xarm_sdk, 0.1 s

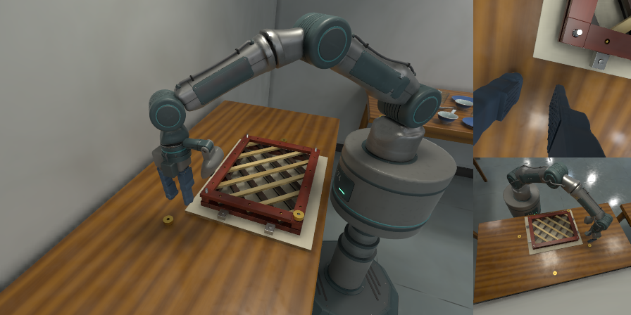R 695 224 98, -9 4 -100, -89 44 10, 37. Base. Camera 585 742 576, -3 -83 -56, -100 3 2
arm.set_servo_cartesian([695.1, 224.0, 97.7, 174.5, -0.2, -116.4])
arm.set_gripper_position(348)
base.move(0.0, 0.0, 0.0)

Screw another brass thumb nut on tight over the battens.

arm.set_servo_cartesian([722.6, 221.1, 75.8, 174.4, 0.0, -99.7])
base.move(-0.1, 0.1, 0.0)
